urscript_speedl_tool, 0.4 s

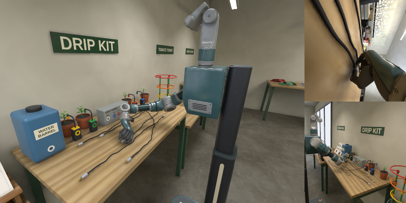R -173 510 743, -43 70 -57, 80 0 -60, 2, tips 18 35 106, 19 60 108, 7 44 68, -10 40 60, -21 39 54. Base. Camera 513, 0 31 95, 100 -2 0

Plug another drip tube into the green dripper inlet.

speedl(in_tool([-0.081, -0.026, -0.072, 0.46, -0.11, 0.40]), a=5)
rq_move(255)
set_thumb([-0.005, -0.025, 0.018])
set_index([-0.005, 0.024, 0.018])
set_middle([0.000, 0.000, -0.010])
set_ring([0.000, 0.002, -0.006])
set_little([-0.002, 0.003, -0.006])
set_base([0.000, 0.000, 0.000])
